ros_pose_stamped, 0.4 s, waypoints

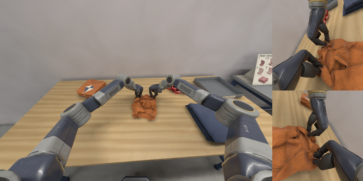R 652 -136 868, 0 0 -100, 67 74 0, 0, tips 16 35 125, 24 50 126, 6 49 125, -10 43 56, -22 42 51. L 653 -21 868, 0 0 -100, -67 74 0, 0, tips 14 -38 126, 25 -49 125, 6 -50 125, -10 -43 56, -22 -42 51. Base. Head 0 40. Camera 120 -1 1386, 76 0 -65, 0 -100 0
right_pose: {position: {x: 0.6524, y: -0.1355, z: 0.8679}, orientation: {x: -0.360, y: -0.933, z: 0.000, w: 0.002}}
right_gripper: {position: 0.0000}
right_thumb: {thumb_x: 0.0161, thumb_y: 0.0349, thumb_z: 0.1251}
right_index: {index_x: 0.0242, index_y: 0.0496, index_z: 0.1255}
right_middle: {middle_x: 0.0062, middle_y: 0.0495, middle_z: 0.1255}
right_ring: {ring_x: -0.0100, ring_y: 0.0429, ring_z: 0.0560}
right_little: {little_x: -0.0219, little_y: 0.0420, little_z: 0.0510}
left_pose: {position: {x: 0.6528, y: -0.0208, z: 0.8677}, orientation: {x: 0.357, y: -0.934, z: 0.001, w: 0.001}}
left_gripper: {position: 0.0000}
left_thumb: {thumb_x: 0.0141, thumb_y: -0.0376, thumb_z: 0.1256}
left_index: {index_x: 0.0246, index_y: -0.0489, index_z: 0.1253}
left_middle: {middle_x: 0.0060, middle_y: -0.0502, middle_z: 0.1251}
left_ring: {ring_x: -0.0102, ring_y: -0.0430, ring_z: 0.0559}
left_little: {little_x: -0.0219, little_y: -0.0418, little_z: 0.0506}
base: {forward: 0.0000, left: 0.0000, turn_left: 0.000}
head: {pan: -0.001, tilt: 0.701}

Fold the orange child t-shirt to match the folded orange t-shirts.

right_pose: {position: {x: 0.6527, y: -0.1359, z: 0.8639}, orientation: {x: -0.360, y: -0.933, z: 0.000, w: 0.002}}
right_gripper: {position: 0.0246}
right_thumb: {thumb_x: 0.0152, thumb_y: 0.0233, thumb_z: 0.1244}
right_index: {index_x: 0.0250, index_y: 0.0697, index_z: 0.1258}
right_middle: {middle_x: 0.0064, middle_y: 0.0703, middle_z: 0.1252}
right_ring: {ring_x: -0.0100, ring_y: 0.0411, ring_z: 0.0618}
right_little: {little_x: -0.0209, little_y: 0.0390, little_z: 0.0572}
left_pose: {position: {x: 0.6533, y: -0.0207, z: 0.8637}, orientation: {x: 0.357, y: -0.934, z: 0.001, w: 0.001}}
left_gripper: {position: 0.0241}
left_thumb: {thumb_x: 0.0148, thumb_y: -0.0235, thumb_z: 0.1244}
left_index: {index_x: 0.0245, index_y: -0.0698, index_z: 0.1260}
left_middle: {middle_x: 0.0065, middle_y: -0.0706, middle_z: 0.1251}
left_ring: {ring_x: -0.0102, ring_y: -0.0402, ring_z: 0.0639}
left_little: {little_x: -0.0216, little_y: -0.0403, little_z: 0.0558}
base: {forward: 0.0001, left: 0.0000, turn_left: 0.000}
